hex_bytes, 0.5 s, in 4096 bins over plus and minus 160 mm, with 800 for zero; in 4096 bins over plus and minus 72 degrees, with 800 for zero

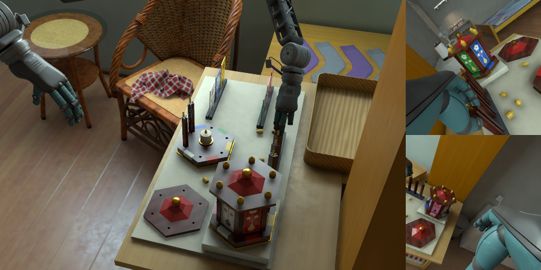R -330 678 820, 0 100 -1, 90 0 -43, 96, tips 15 -12 123, 21 106 124, 4 106 125, -13 107 122. L 239 1006 1123, -1 99 -10, 24 10 97, 18, tips 15 -30 124, 24 -63 125, 6 -63 125, -10 -40 66. Base. Camera 1165, 0 68 73, 100 1 0

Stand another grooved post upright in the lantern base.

80080080080080080000080080080080080080080080080080080080080080080E80580D7FEF508057AF80080185880280085C801800800800800800800
